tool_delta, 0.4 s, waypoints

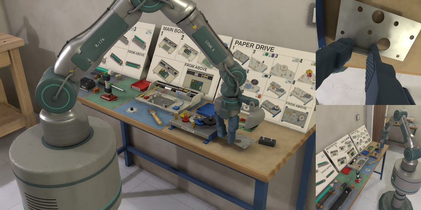R 219 695 1067, 1 100 0, 65 -1 -76, 25. Base. Camera 741, -3 46 89, 100 6 0

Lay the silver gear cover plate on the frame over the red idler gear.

R494467430501500497490 B500500500
